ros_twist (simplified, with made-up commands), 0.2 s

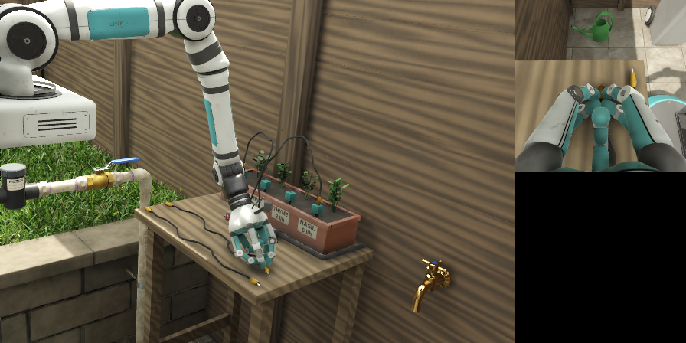R 550 -226 822, 0 -64 -77, -58 62 -52, 12, tips 0 -14 145, 16 -4 147, 6 5 135, 13 -17 93, -5 -4 134. Camera -270 -1042 1432, 65 69 -31, 75 -66 10

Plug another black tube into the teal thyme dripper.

twist: {linear: {x: -0.003, y: 0.002, z: -0.002}, angular: {x: 0.00, y: 0.00, z: 0.00}}
gripper: {position: 0.008}
thumb: {thumb_x: 0.000, thumb_y: 0.003, thumb_z: -0.005}
index: {index_x: -0.016, index_y: 0.016, index_z: -0.010}
middle: {middle_x: 0.000, middle_y: 0.000, middle_z: 0.000}
ring: {ring_x: 0.000, ring_y: 0.000, ring_z: 0.000}
little: {little_x: 0.000, little_y: 0.000, little_z: 0.000}
